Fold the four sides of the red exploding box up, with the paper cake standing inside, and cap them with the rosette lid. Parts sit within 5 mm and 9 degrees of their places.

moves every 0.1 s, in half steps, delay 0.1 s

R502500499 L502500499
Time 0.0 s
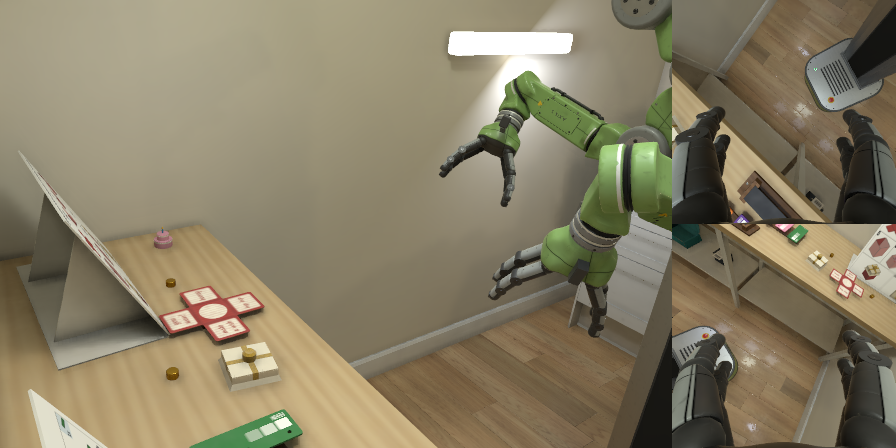C524 R578601538454573449413473541126t518426647i518574647m482574647r482426647e651569508 L581609427494591541594519471126t518574647i518426647m482426647r482574647e656570424

hold
Re499512503 Le500498500
hold
R499502496503496501500 L501500502499506503500
R495506485507488502500 L499502503498514505500
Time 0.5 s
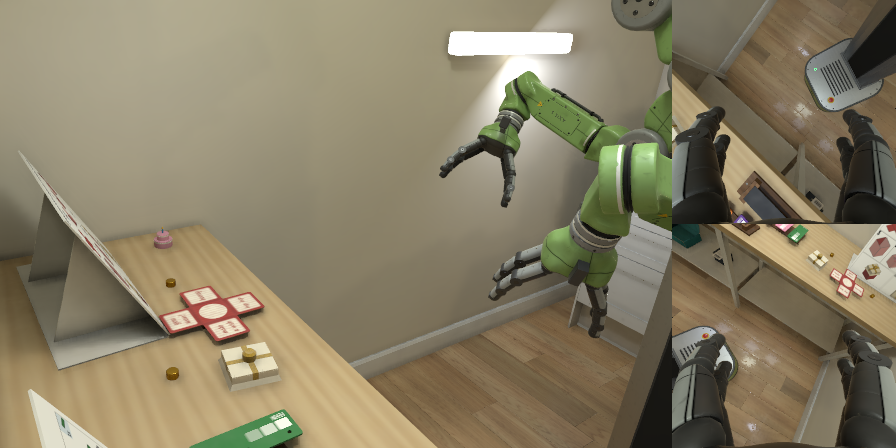C524 R578601538454573449413473541126t518426647i518574647m482574647r482426647e651571508 L581609427494591541594519471126t518574647i518426647m482426647r482574647e656570424

R487516469516474503500 L496508501496528508500
R481524452525462506500 L494514502495544510500
R500500500500500500500 L500500500500500500500
L504492499
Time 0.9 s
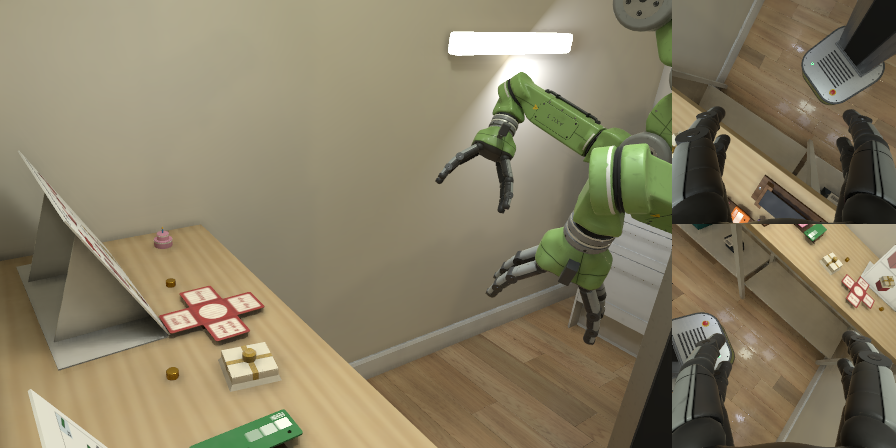C524 R576604532461577450408468522126t518426647i518574647m482574647r482426647e653573510 L580611428497592539586522453126t518574647i518426647m482426647r482574647e654569423

hold
hold
hold
R500498500 L500500500500502500500
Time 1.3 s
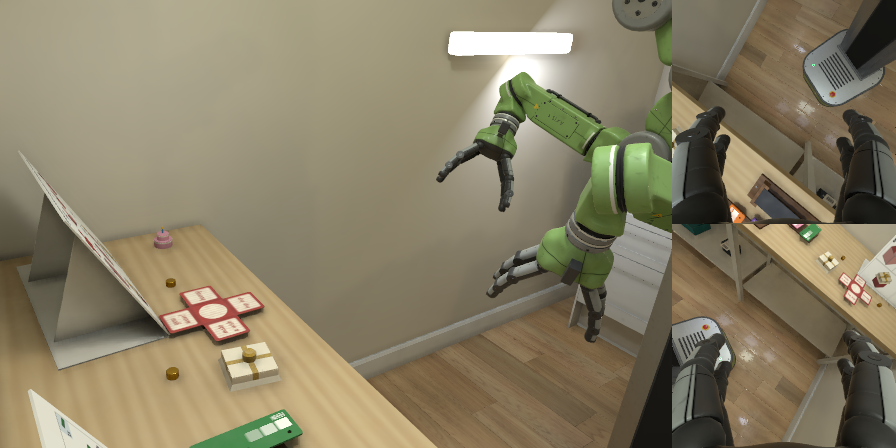C524 R577603535458575449410471531126t518426647i518574647m482574647r482426647e652572509 L580610428496592540590521462126t518574647i518426647m482426647r482574647e655570424

R485498499503496501500 L500502500499508503500
R465500497507490502500 L498506501498518505500
R438502492511482502500 L497510503496532508500
R418504484518474504500 L493514505495546510500
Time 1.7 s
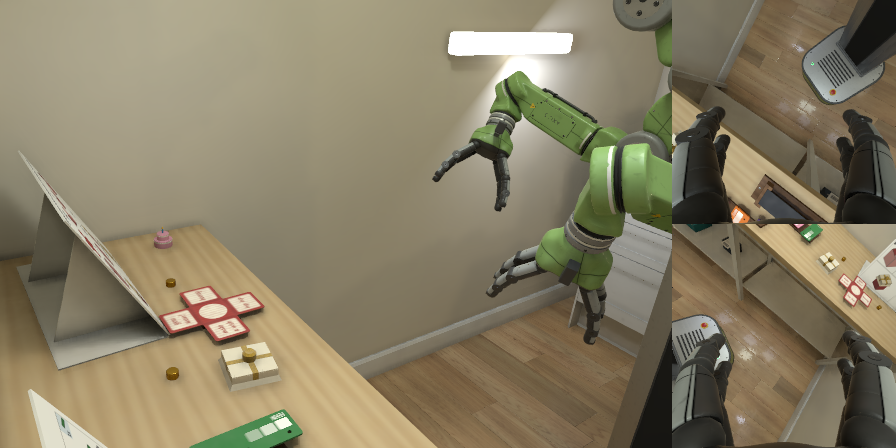C524 R573603534459576449409469527126t518426647i518574647m482574647r482426647e651572512 L580610428497592539587522456126t518574647i518426647m482426647r482574647e655570423

R416508472523466505500 L489518506494558513500
R426514464525462506500 L489520504493566515500
R444520454528458507500 L489522504493570517500
R459524444530454508500 L491520503495572517500
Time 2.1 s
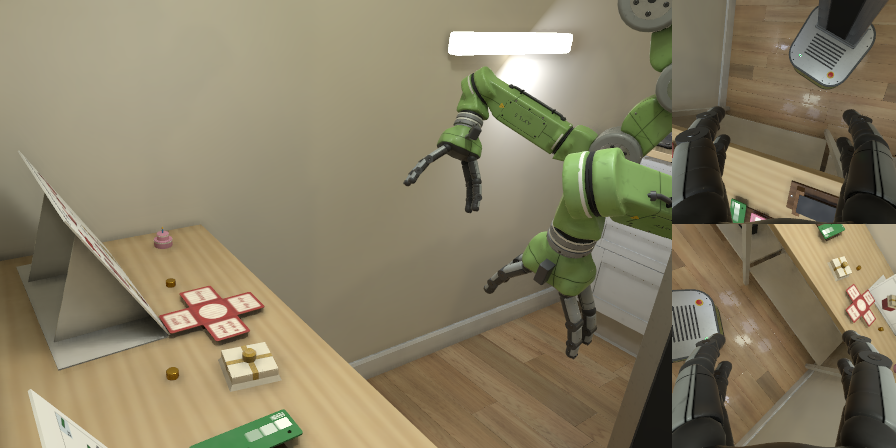C524 R557605529469582453406465501126t518426647i518574647m482574647r482426647e641575522 L578614429504593536561526425126t518574647i518426647m482426647r482574647e650568423

R476530432535450509500 L493520505496572514500
R492536422537446510500 L493520505496572514500
R503542416537444510500 L491522505496572514500
R506544415537442508500 L491522505498572513500
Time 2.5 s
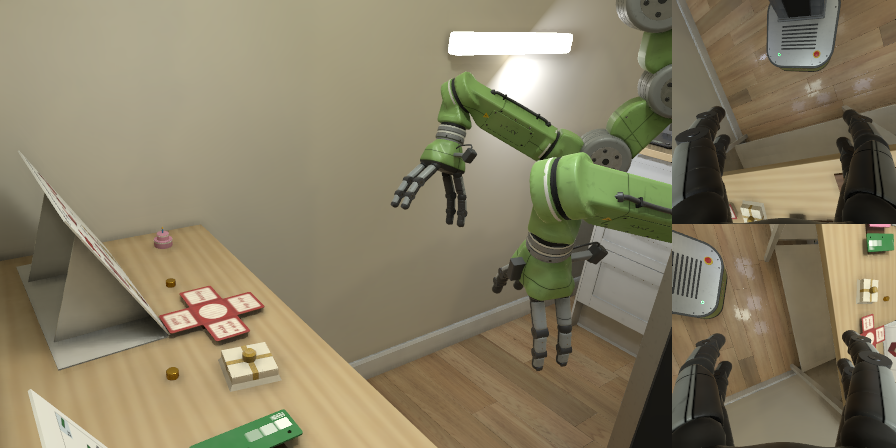C524 R551612516479591465415465460126t518426647i518574647m482574647r482426647e636577523 L576619429511595529513528405126t518574647i518426647m482426647r482574647e646566423

R508544414537442508500 L489522506498572513500
R510544414537442508500 L489522506498572511500e480486503
R512544413537442508500e489516487 L491522505499572509500
R510542414537444508500 L491520505501572508500
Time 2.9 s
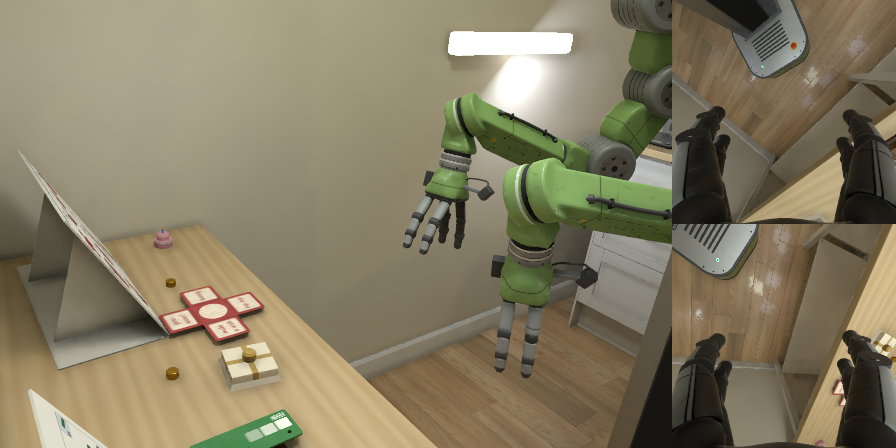C524 R553622499485597484442478421126t518426647i518574647m482574647r482426647e636580521 L574624430516597521461525411126t518574647i518426647m482426647r482574647e641565423

R510542418535446509500 L491520505501572508500
R508536425530452508500 L489518506501572508500
R510530444523462505500 L493520505500564506500
R508518463514476504500 L495516504499556504500
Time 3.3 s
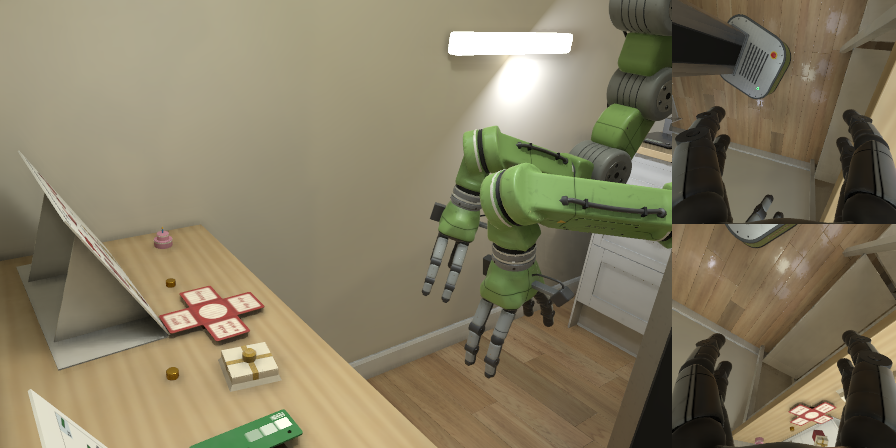C524 R554631483482598503478499402126t518426647i518574647m482574647r482426647e632582517 L572628431519597512421523443126t518574647i518426647m482426647r482574647e637563424

R505508483505488502500 L495510504501540504500
L498506505501526502500
L501504502501512502500
R503500501500500500500
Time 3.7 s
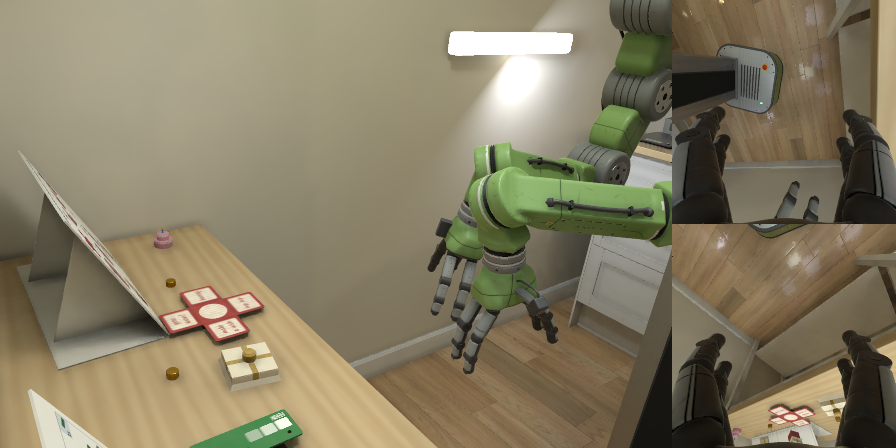C524 R555633478480598507490505401126t518426647i518574647m482574647r482426647e631582515 L570631432520598506407521471126t518574647i518426647m482426647r482574647e635563425

L502498499500500500500
hold
hold
R501498502
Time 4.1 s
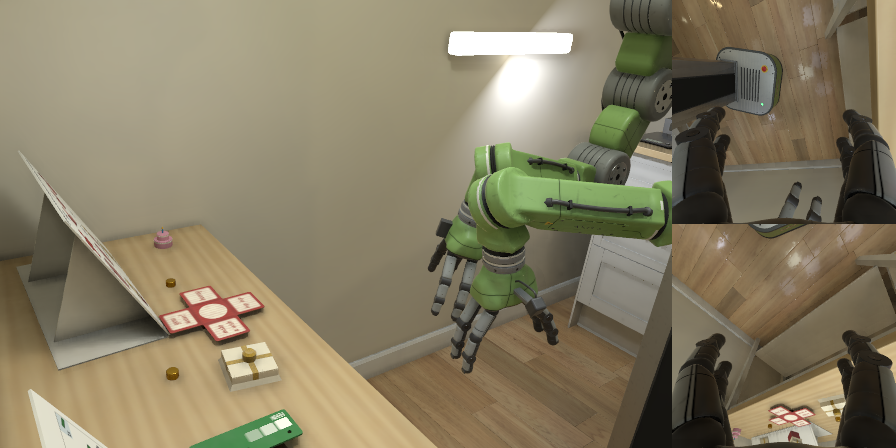C524 R555633478480598507490505401126t518426647i518574647m482574647r482426647e631582515 L570631431520598506406521473126t518574647i518426647m482426647r482574647e635563425

hold
L503498501
L505498502
hold
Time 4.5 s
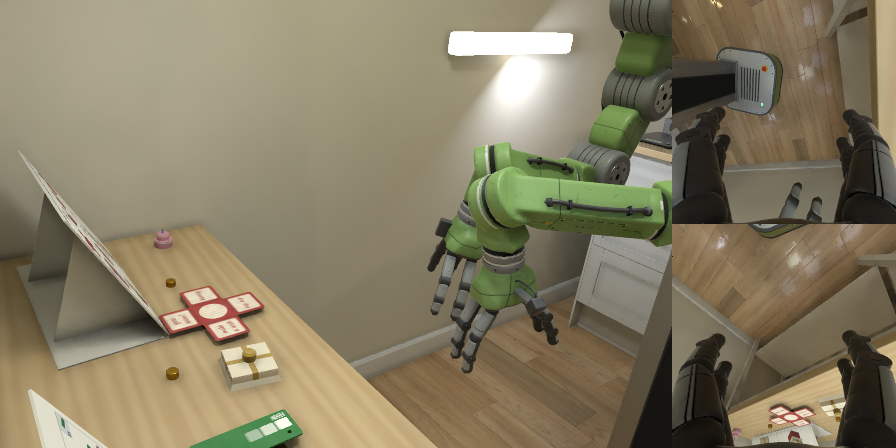C524 R555633478480598507490505401126t518426647i518574647m482574647r482426647e631582515 L570631432520598506406521472126t518574647i518426647m482426647r482574647e635563425

hold
hold
B501499501
B504495502
B509489504
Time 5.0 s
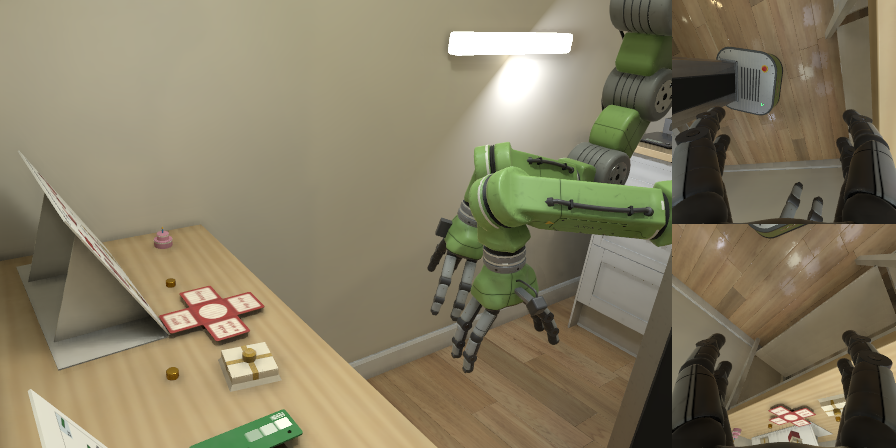C524 R554633478480598507490505401126t518426647i518574647m482574647r482426647e631582515 L571631432520598506406521472126t518574647i518426647m482426647r482574647e635563425

B515483506
L496500506 B520477509
B525472511
B529467513
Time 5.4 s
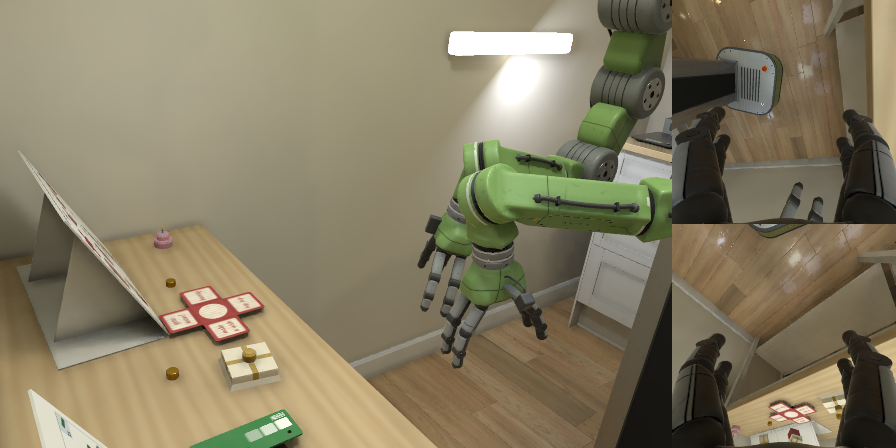C524 R549633481479598507491506401126t518426647i518574647m482574647r482426647e624582520 L565631435520598507407521471126t518574647i518426647m482426647r482574647e629563430

B533463515
B537458517
B540455518
B543451520
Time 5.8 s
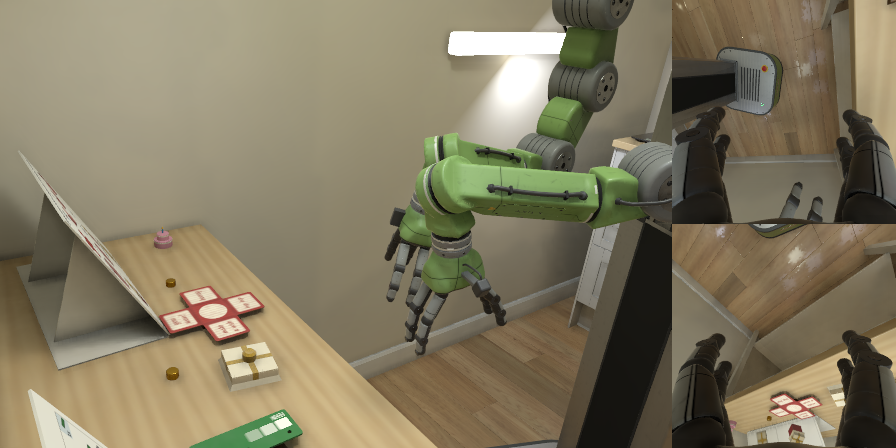C524 R532633488479598506495505400126t518426647i518574647m482574647r482426647e606582530 L551631443520598507408521467126t518574647i518426647m482426647r482574647e615563441

B546449521
B548446522
B549445522
B550444522
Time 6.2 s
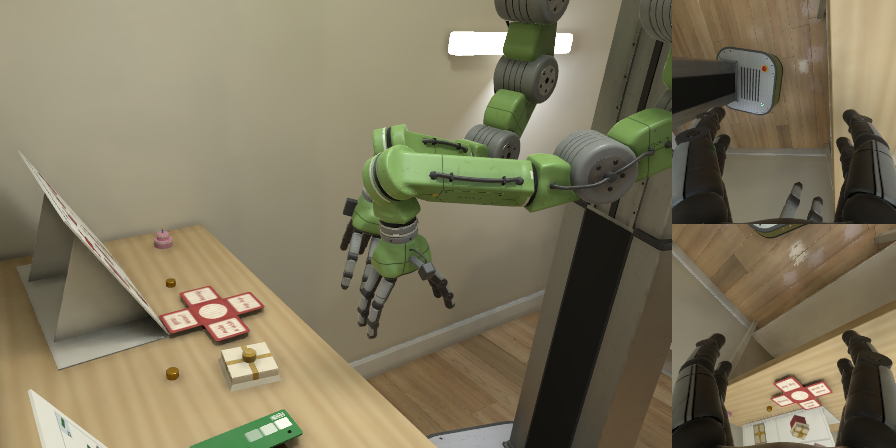C524 R510633498479598505501505400126t518426647i518574647m482574647r482426647e581582544 L531631454519598508410521461126t518574647i518426647m482426647r482574647e595563455

B551444522
B550444523
B549445523
B548446522
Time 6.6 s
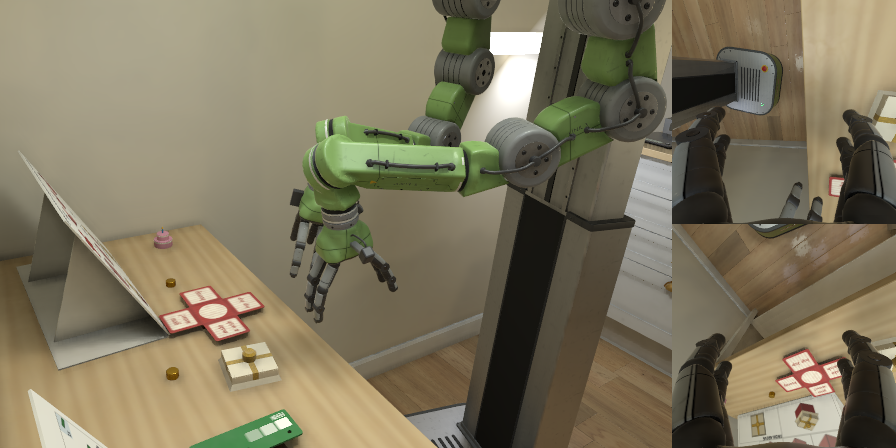C524 R484633507479598504508505400126t518426647i518574647m482574647r482426647e552582557 L508631464519598510413521456126t518574647i518426647m482426647r482574647e572563470

B546448520
B544451519
B541455518
B537458517
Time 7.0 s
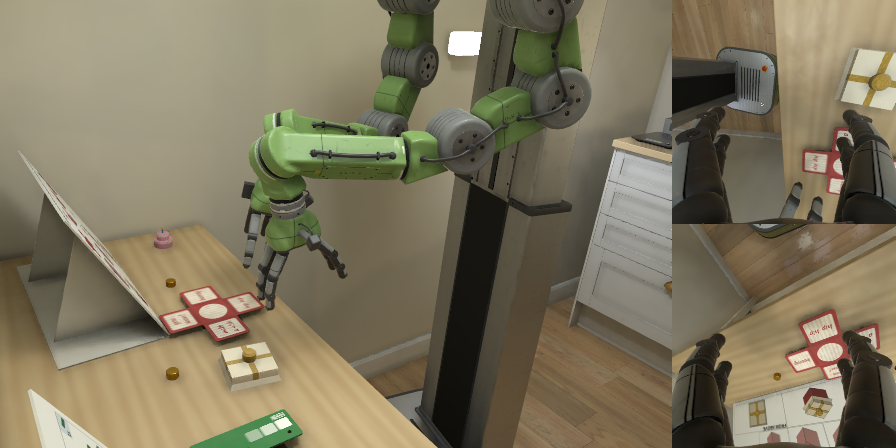C524 R459633514479598502514505401126t518426647i518574647m482574647r482426647e525582568 L486631473518598511416521451126t518574647i518426647m482426647r482574647e550563482

B533462515
B529466514
B525472512
B520477509
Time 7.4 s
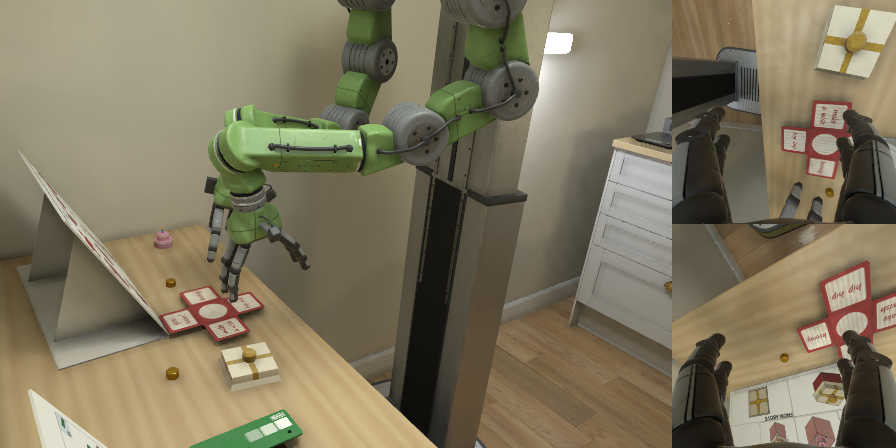C524 R441633517479598501518505402126t518426647i518574647m482574647r482426647e504582575 L469631478518598511418521447126t518574647i518426647m482426647r482574647e533563490

B516483506
B510488505
B505494503
hold
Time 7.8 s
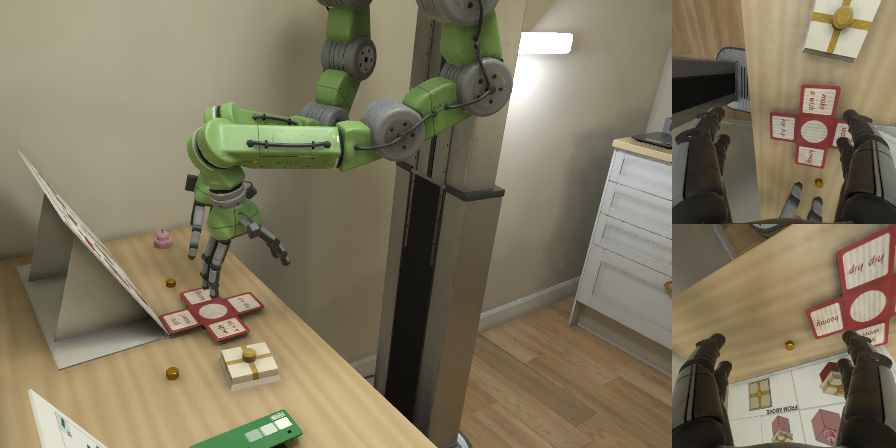C524 R432633519479598501521505402126t518426647i518574647m482574647r482426647e494582578 L461631480518598512419521445126t518574647i518426647m482426647r482574647e525563493

hold
hold
hold
hold
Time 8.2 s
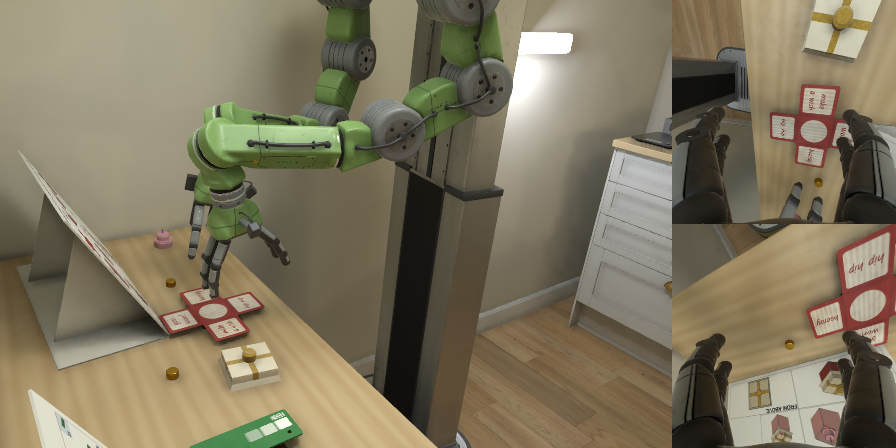C524 R432633519478598501521505402126t518426647i518574647m482574647r482426647e494582578 L462631480517598512419521445126t518574647i518426647m482426647r482574647e525563494

hold
hold
hold
hold
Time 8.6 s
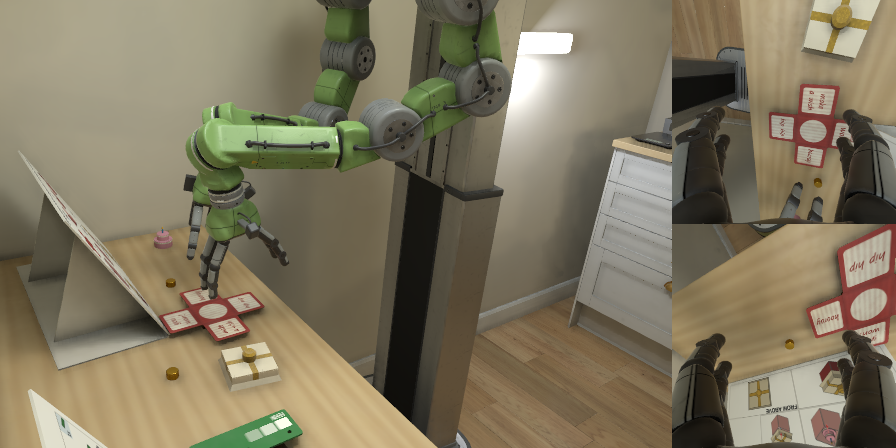C524 R432633519479598501521505402126t518426647i518574647m482574647r482426647e493582578 L461632480518598512419521445126t518574647i518426647m482426647r482574647e524563493

R489512493e490488491 L501512496e492496496
R474528486 L495528491
R462538482 L491538486
R461542480 L493542486
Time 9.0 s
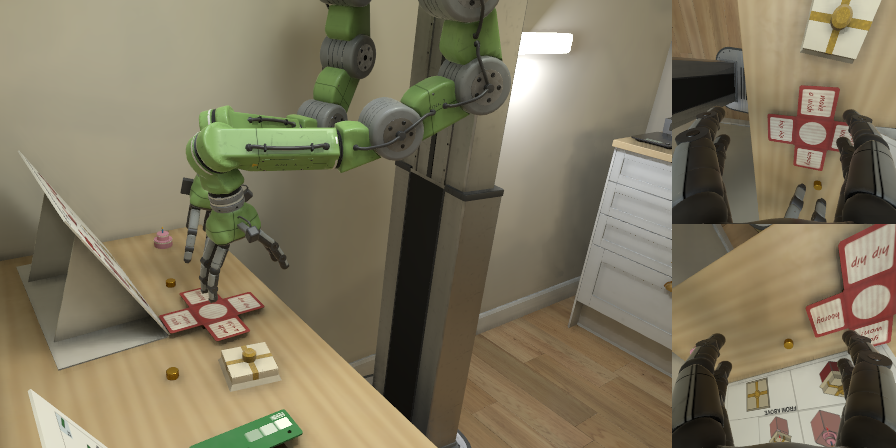C524 R429636517479598501521505402126t518426647i518574647m482574647r482426647e492581576 L461634479517598512419521445126t518574647i518426647m482426647r482574647e523563493

R461540480 L493540486
R462540482 L495542487
R464548481 L495548487499500503500
R464554483 L496552489
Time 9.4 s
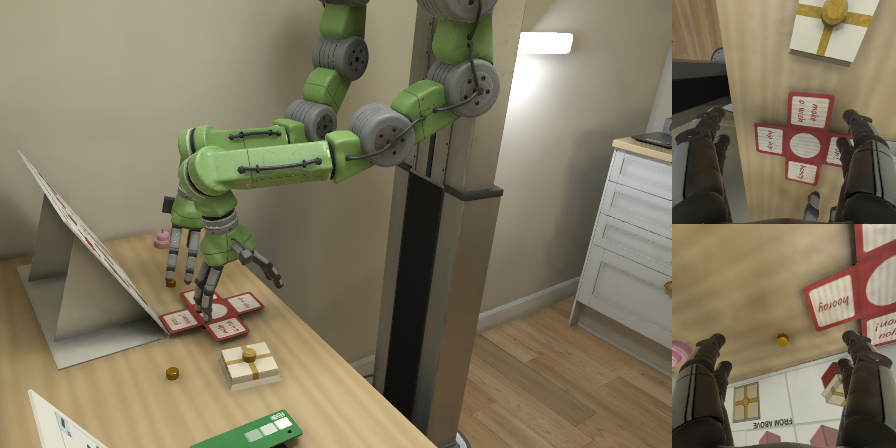C524 R421645513479598501521506402126t518426647i518574647m482574647r482426647e486580570 L459643476518598512419522445126t518574647i518426647m482426647r482574647e520565491

R480546492 L501544496
R499530503 L508530504
R517516511 L517516511
R524504515 L524504515
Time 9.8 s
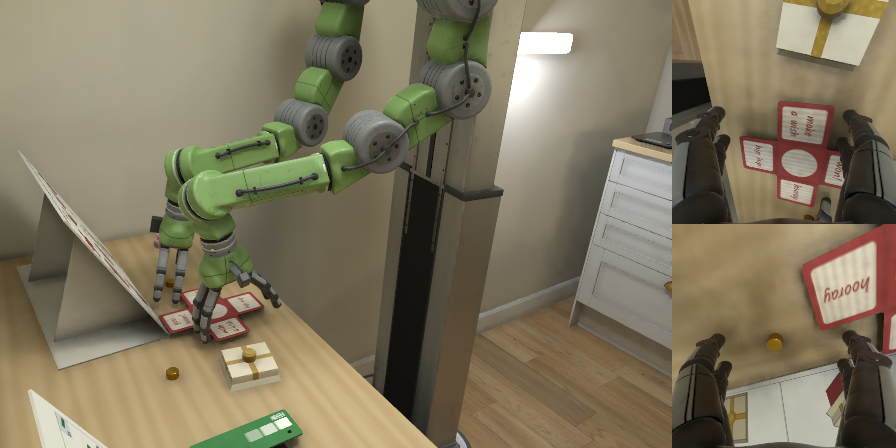C524 R416654511479598501521506402126t518426647i518574647m482574647r482426647e481580566 L459652475518598512419521445126t518574647i518426647m482426647r482574647e518568490

R525498517 L525498517
R523500517 L523498517
R522502515 L522500515
R519500512 L519500512
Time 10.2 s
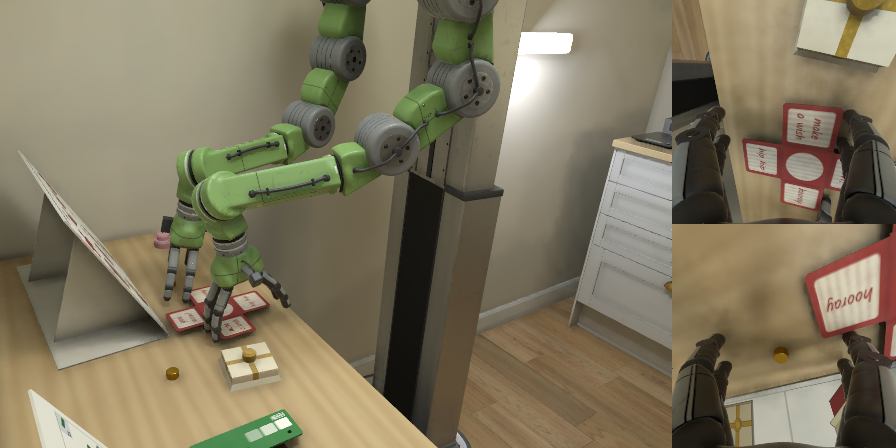C524 R421655514478598501521505402126t518426647i518574647m482574647r482426647e485581570 L463653478517598512419520445126t518574647i518426647m482426647r482574647e523570492

R512500511 L513500508
hold
hold
R502498499
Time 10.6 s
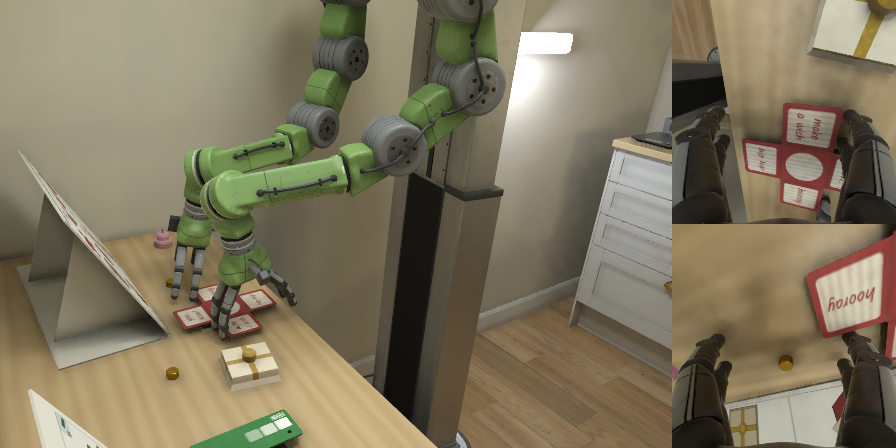C524 R423655516478598501521505402126t518426647i518574647m482574647r482426647e488582572 L466653479517598512419521445126t518574647i518426647m482426647r482574647e526570494

R502496499 L500498500
R499486498 L495488498
R497476497 L488478496
R499472496 L479472495
R506474500 L471474497
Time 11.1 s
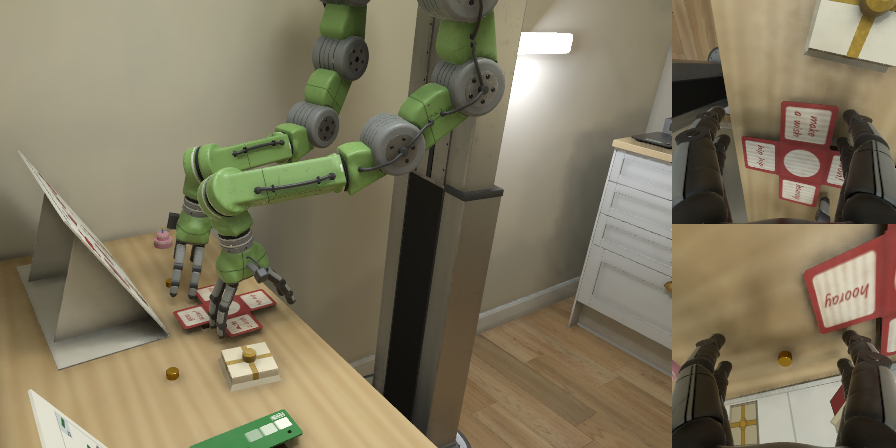C524 R423653515478598501521505402126t518426647i518574647m482574647r482426647e488582572 L465651479517598512419521445126t518574647i518426647m482426647r482574647e525569493

R522482503 L461482503
R541494509 L453490512
R562500512 L441496519
R576502518 L432498524500502500500
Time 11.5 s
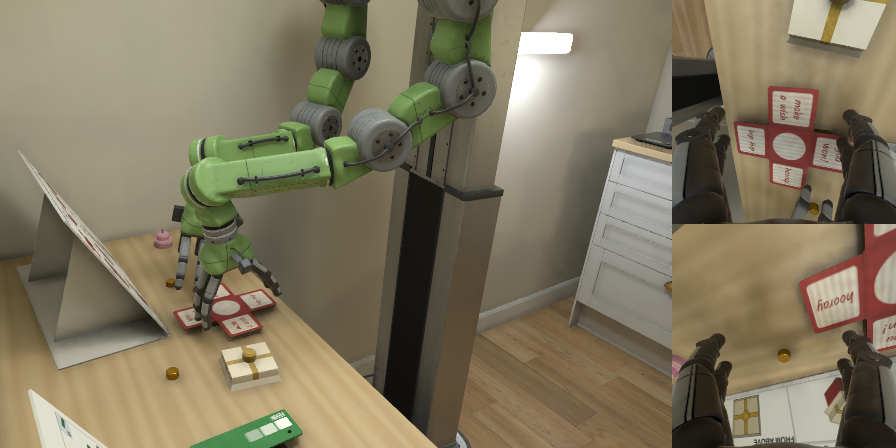C524 R427649515478598501521505402126t518426647i518574647m482574647r482426647e490582574 L457647479517598512419521445126t518574647i518426647m482426647r482574647e518567492

R572504517 L441500520
R557504512 L457504515
R537510504 L475514509
R523516498 L487522505
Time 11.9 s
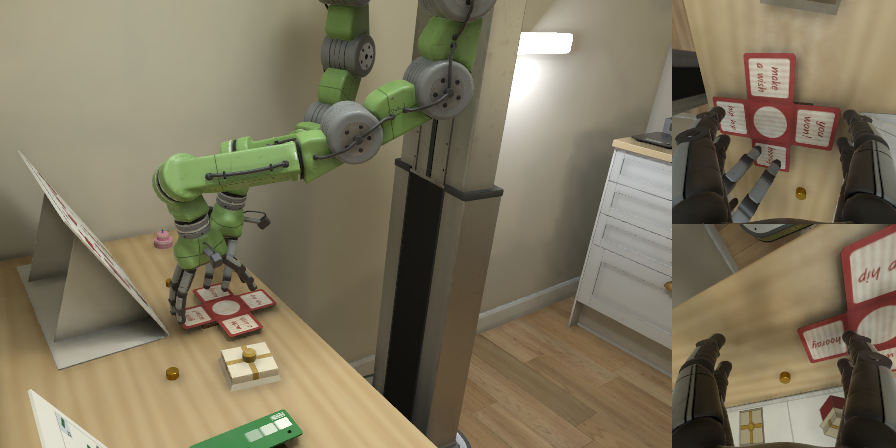C524 R441650518478598501521505402126t518426647i518574647m482574647r482426647e497583582 L445648483518598512419522446126t518574647i518426647m482426647r482574647e506565491

R508520493 L498528501
R500520489 L501526502
R500512494 L503516501
R502504499
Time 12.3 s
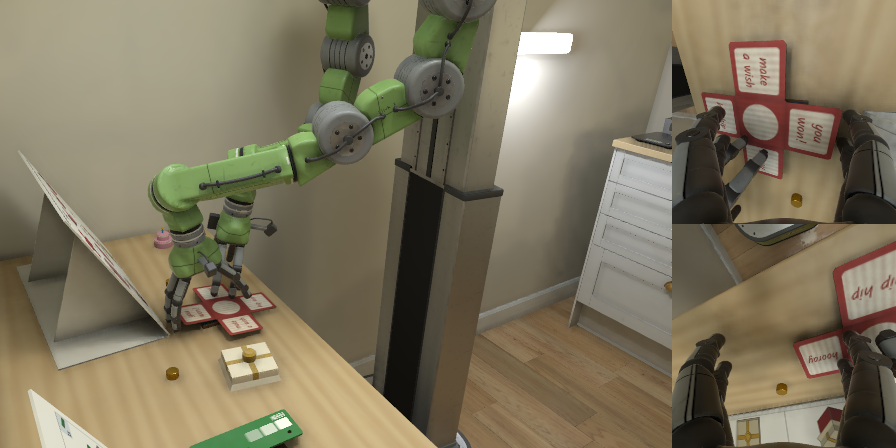C524 R443654517478598501521505402126t518426647i518574647m482574647r482426647e497583582 L443653484518598512419521446126t518574647i518426647m482426647r482574647e503565491

hold
hold
hold
hold
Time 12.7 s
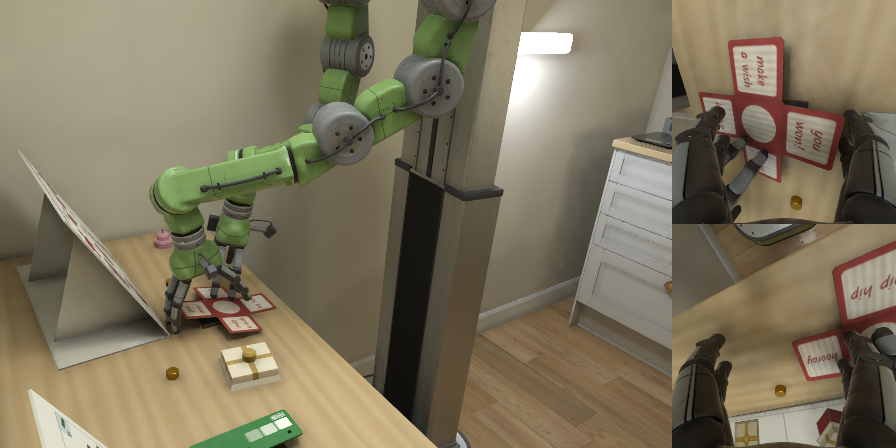C524 R443654517479598500521505402126t518426647i518574647m482574647r482426647e497583582 L443654484517598512419521446126t518574646i518426647m482426647r482574647e503565491

L502500499
hold
L502502499
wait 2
L510500503
L515498507
L513490508
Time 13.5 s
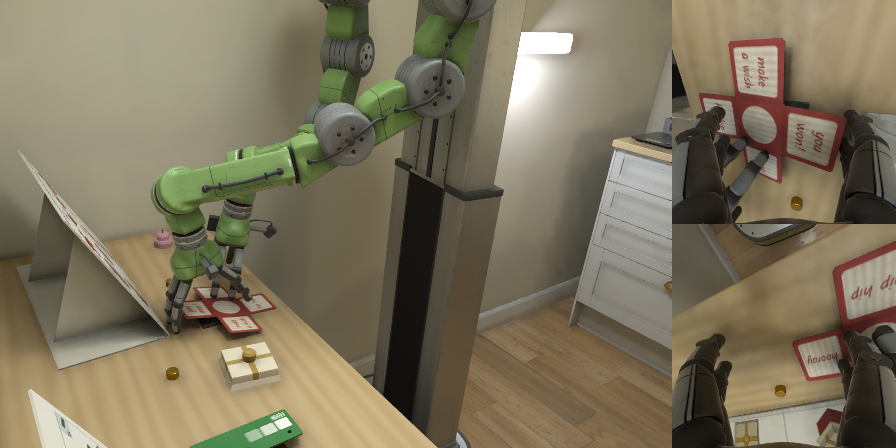C524 R443654517479598500521505402126t518426647i518574647m482574647r482426647e497583582 L444654484517598511419520445126t518574646i518426647m482426647r482574647e504566491

L510478505
L508468504
L508464506501500497500
L513464508502500495500
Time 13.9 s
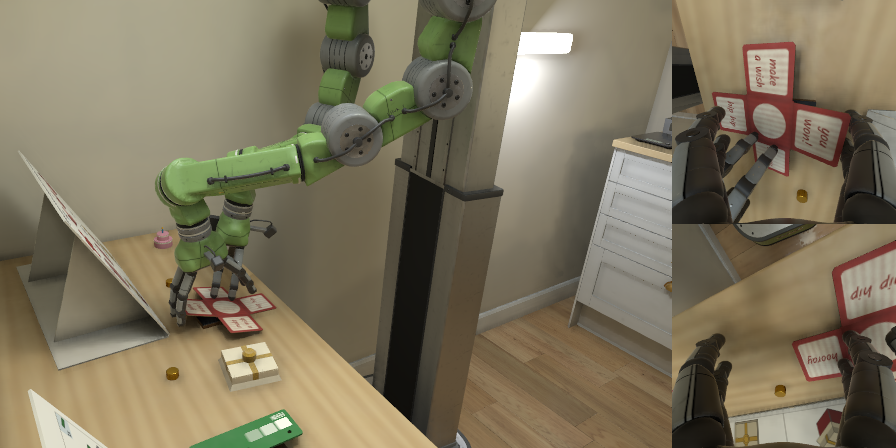C524 R443654517479598500521505402126t518426647i518574647m482574647r482426647e498583582 L445649485517598512419521445126t518574646i518426647m482426647r482574646e507566492

Ri500501500 L519462510
L522464515503500497500
L527468518503500497500
L531474521
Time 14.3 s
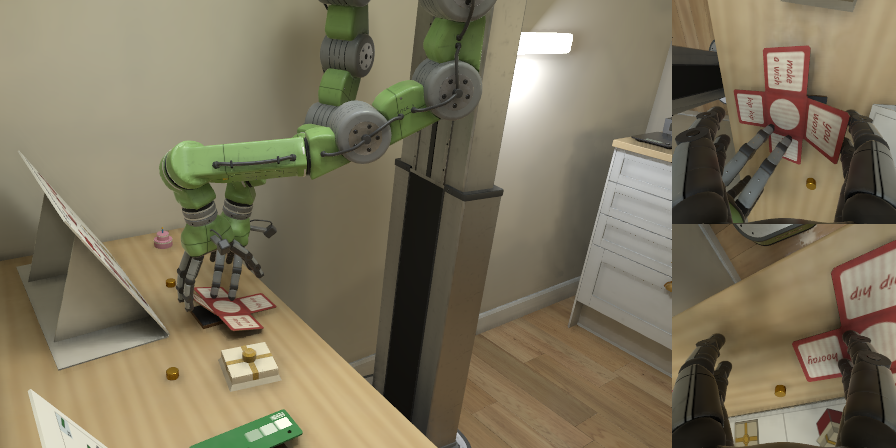C524 R443654517479598500521505402126t518426647i518574647m482574646r482426647e498583582 L449642487519597513419523446126t518574646i518426647m482426647r482575646e511565493

L533480522502500495500
L533492522r500499501e522496507
Re499502496 L533502522502500495500r500498501e522496507
L533510522
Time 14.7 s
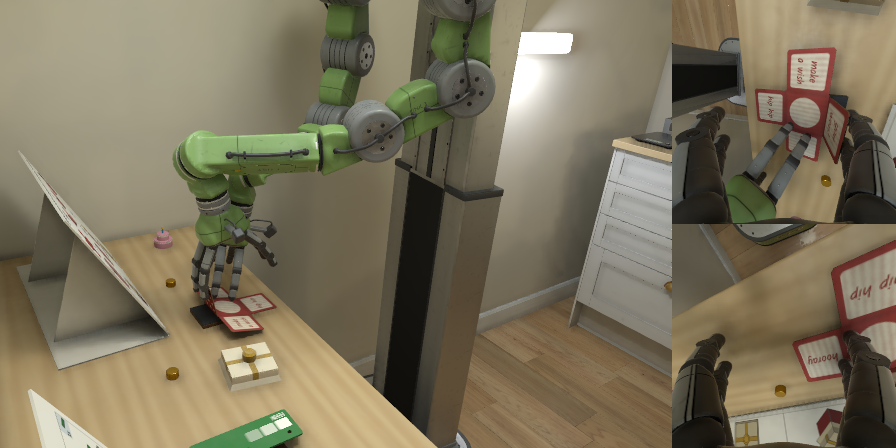C524 R443654517479598500521505402126t518426647i518574647m482574646r482426647e497583582 L456639492521597514420526446126t518574647i518426647m482426647r482575646e517564495

L533514520503500497500
Ri500500499 L527516518503500497500
L522518514
L516518509501500497500r500499500
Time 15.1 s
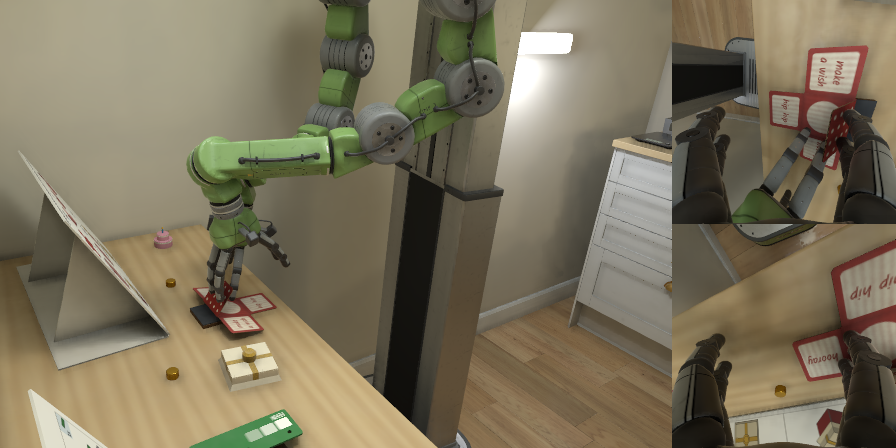C524 R443654517479598500521505402126t518426647i518574646m482574646r482426647e497584582 L462642496523596516420528446126t518574647i518426647m482426647r482574647e521566496

R501494504 L511516507
R505460520 L508512506
R508424535i500500501 L506510504
R511410543 L506520504
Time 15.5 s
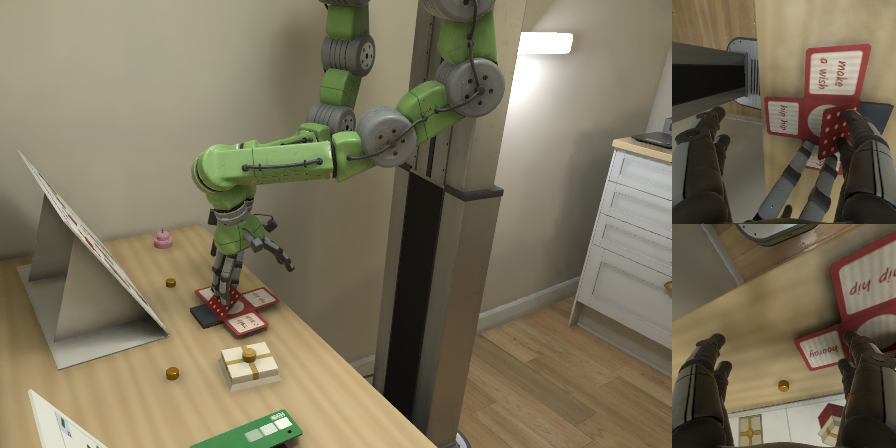C524 R444649519479598500521505402126t518426647i518574646m482574646r482426647e498583583 L463645497524596516421529446126t518574647i518426647m482426647r482573647e523567497

R510420541 L506530504
R507450525 L503524503
Lr500501500
R500498500
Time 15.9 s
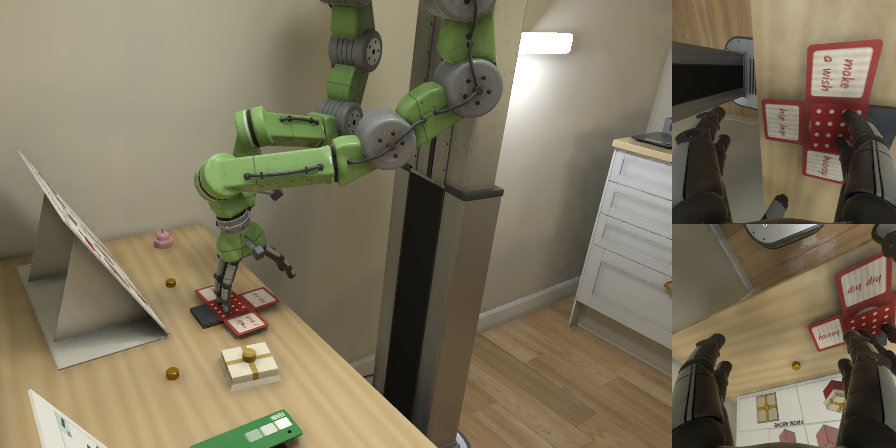C524 R445636526478598500521505402126t518426647i518575647m482574646r482426647e502582589 L464649497523596516421528446126t518574647i518426647m482426647r482572647e522568497

hold
Lr500503499
L502502499
L502490499
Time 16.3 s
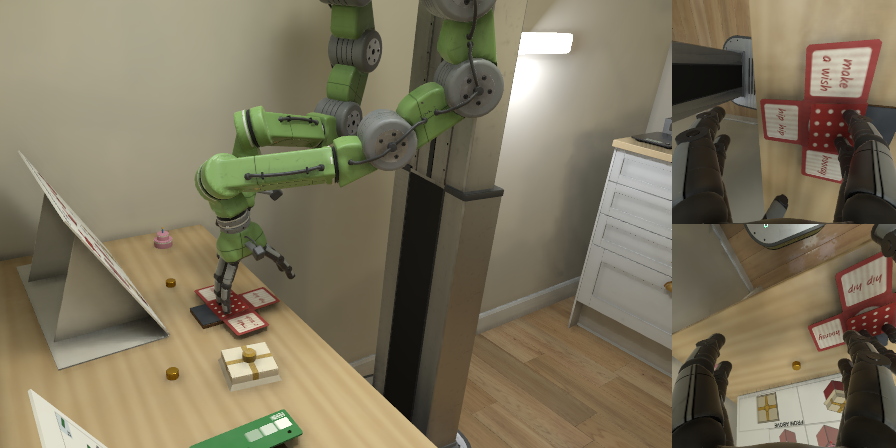C524 R445636526478598501521505402126t518426647i518574647m482574646r482426647e502581589 L464649497523596516420528446126t518574647i518426647m482426647r482572648e523569497

L497474497r500504498
L486462490
L474460481
L464466475r500499501
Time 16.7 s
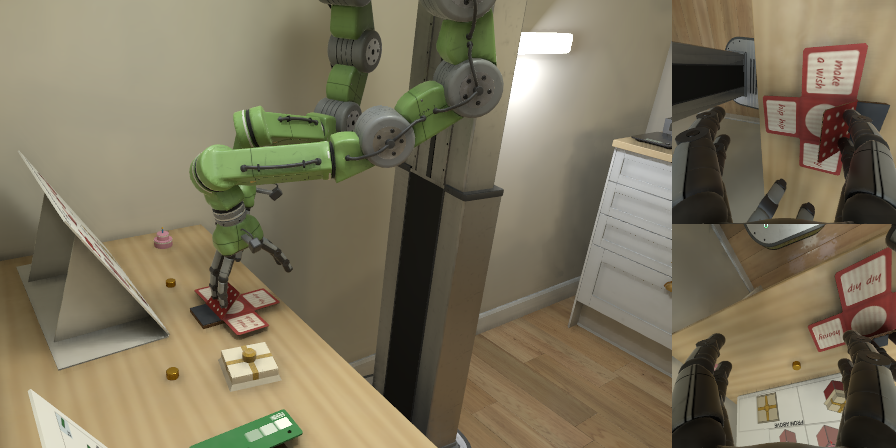C524 R445636526479598501521505402126t518426647i518574647m482574646r482426647e502582589 L462644496524596516421529446126t518574647i518426647m482426647r482575646e522567496

L455474469
L461480473
L474484481
L489490493
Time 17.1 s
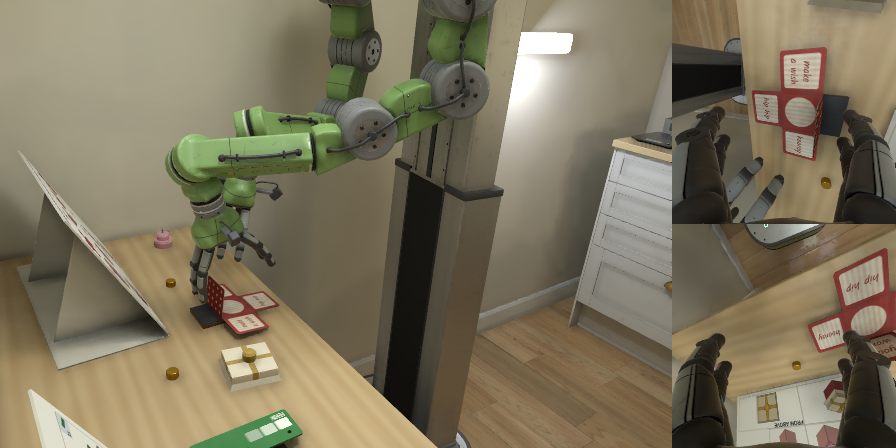C524 R445636526479598501521505402126t518426647i518574647m482574646r482426647e502581589 L453639490524596517421529447126t518574647i518426647m482426647r482575647e513563494

hold
L503496501
hold
hold
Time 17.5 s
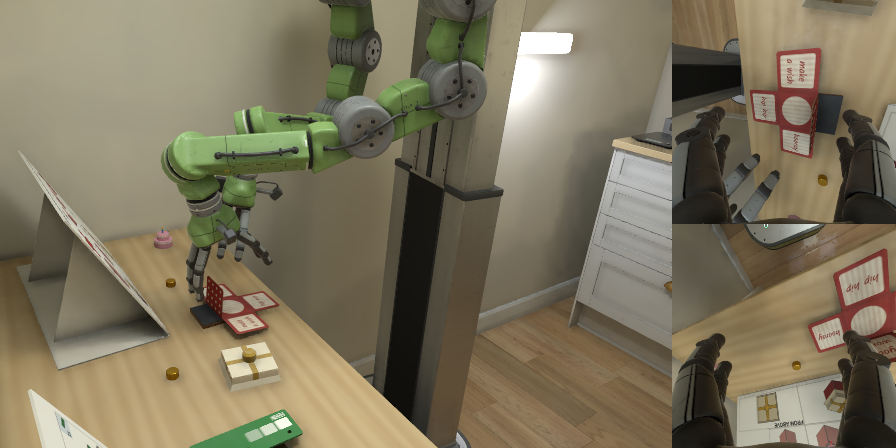C524 R445636526478598501521505402126t518426647i518574647m482574646r482426647e502581589 L453638490524596516421529446126t518574647i518426647m482426647r482574647e512563493

hold
R515506499501500497500 L503484497500492500500
R532512500504500492500 L507468491500482500500
R554522498508500487500 L511464483498476501500
